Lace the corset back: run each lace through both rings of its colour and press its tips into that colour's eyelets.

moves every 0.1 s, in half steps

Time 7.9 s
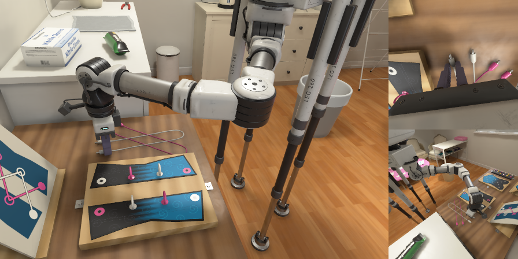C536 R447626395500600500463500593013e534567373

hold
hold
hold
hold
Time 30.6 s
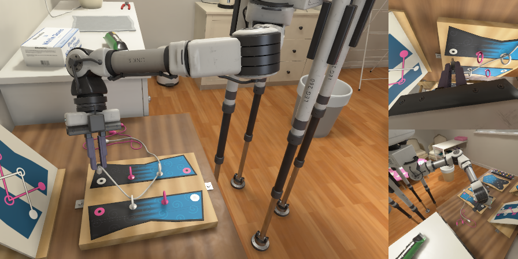C536 R453611362516584449588511546011e530541375

R496508508469518469500
R496510505473514475500
R498510501482510483500
R498508501490506490500
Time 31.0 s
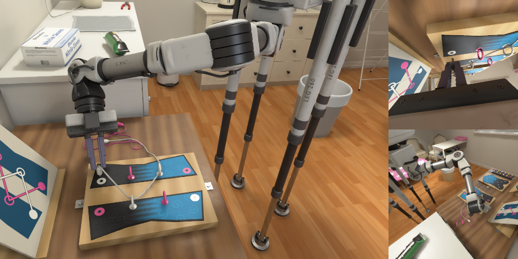C536 R452613363524569431594501534011e519541380

R500506500
hold
hold
hold
R501506502
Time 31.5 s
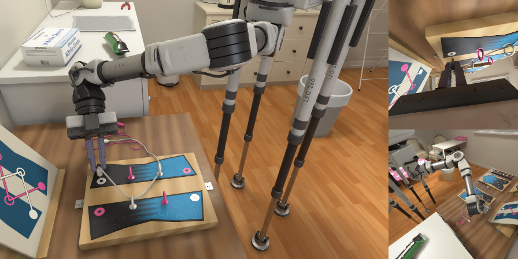C536 R452614363524567430594500533011e518541380

R500512500
R502516499
R502516499
R500512500
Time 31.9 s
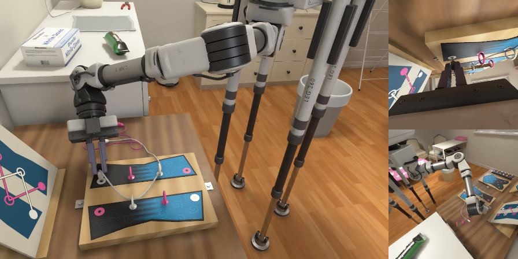C536 R453617363524567430594500533011e518543380

R500508500
hold
hold
hold
R500512500
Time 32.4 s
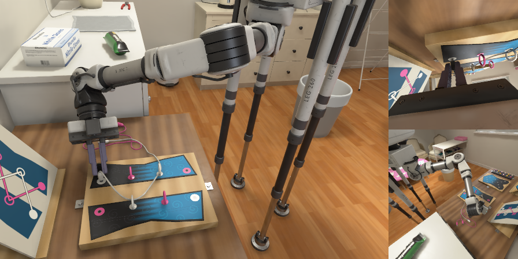C536 R453617363525567430594500533011e518543380

R500520500
R499526498
R499530498
hold
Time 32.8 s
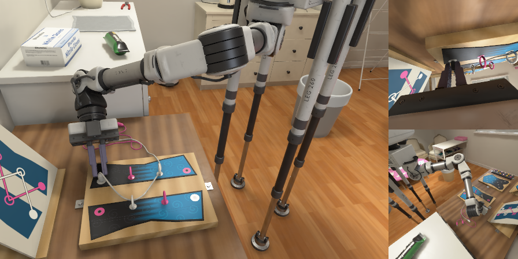C536 R452619363525566429594501533011e517544380

hold
R500520500
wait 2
R500510500
R500502500
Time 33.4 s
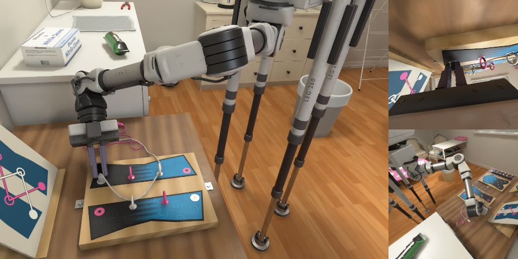C536 R452619363525566429594501533011e517544380

R500500500
hold
hold
R500500500500500500515
hold
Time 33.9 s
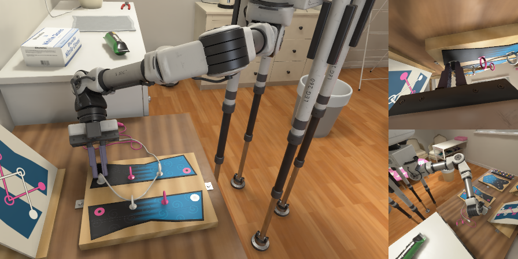C536 R452619363524567430594500533011e517544380

hold
hold
hold
hold
R500496503
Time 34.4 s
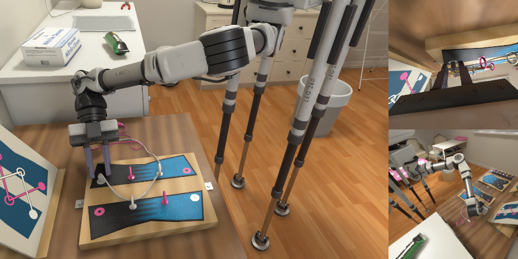C536 R453619363524567430594500533026e517544380

R498492507
R496484511502498503500
R495476516506494508500
R495470524508486517500e505470504
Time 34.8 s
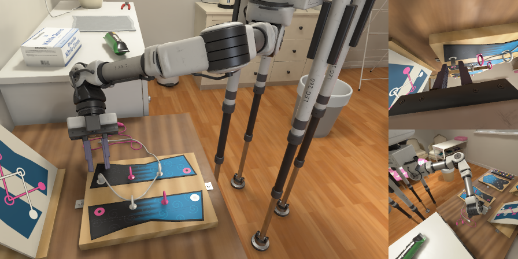C536 R452615366524570433593503536026e518542380

R495470529512480526500e511466502
R495474534517472532500
R494484535520466540500
R493494538522464546500
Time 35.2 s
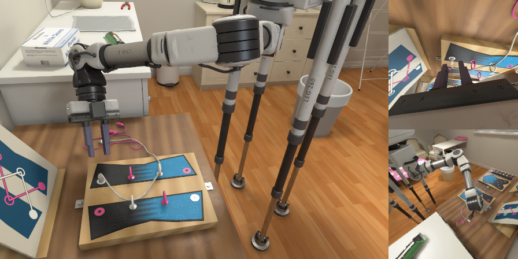C536 R450610373517583446580521557026e522538379

R493496543523462547500
R493498548524462545500
R492502549524462545500
R490504550522462546500
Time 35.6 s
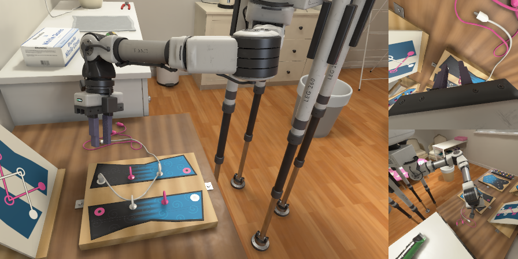C536 R448610383499593464550532580026e532543374

R489506551522462546500
R489508551523464547500
R489510548523464547500
R489510546522462546500
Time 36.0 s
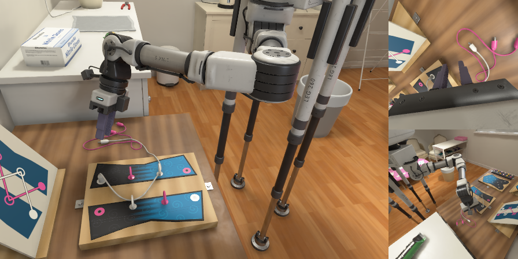C536 R446612394474593475515529594026e541551371

R488510544524462545500
R487510540524462545500e541574494
R490512533522464546500
R492514529520466543500
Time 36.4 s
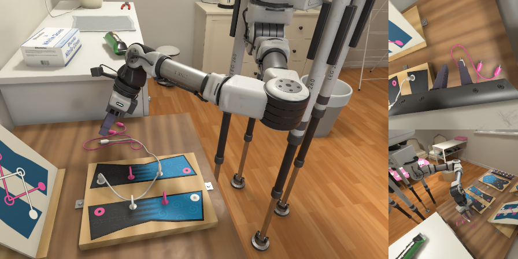C536 R443614402450584479481512597026e550566370

R493514523517472535500
R495512516514480525500
R497510510508488514500
R499508506503494508500
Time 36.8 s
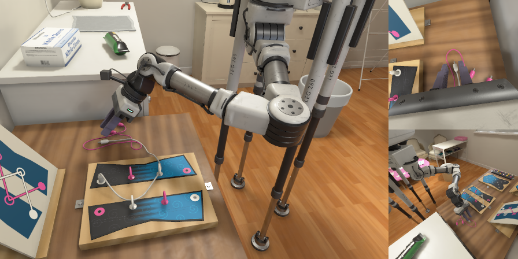C536 R442616405440577479467500594026e554577371

hold
hold
hold
R492506496500500500490
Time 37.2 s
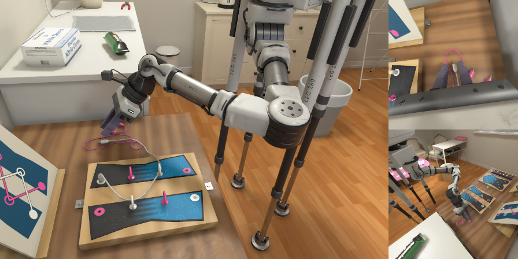C536 R442617405439576478467500594026e555579371

R482512493
R474520492
R468524491
R475526494
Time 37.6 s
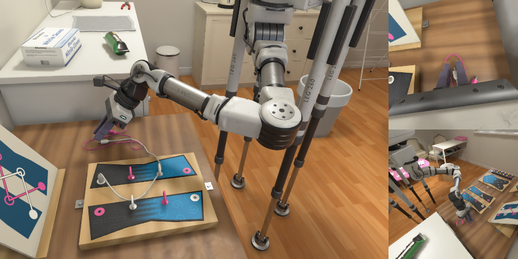C536 R436621403439576479467500594016e551580372

R488524497
R496520498
R499514498
R500508500
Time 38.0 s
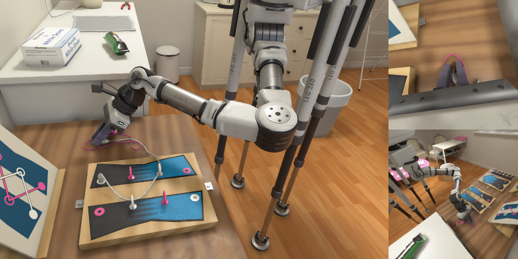C536 R436625403439576479467500594016e550583373

hold
hold
R500500500500500500514
hold
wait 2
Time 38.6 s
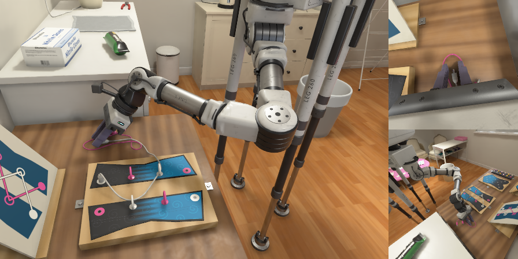C536 R436625403439576479467500594029e550583373

hold
hold
hold
R504500495
R510500493
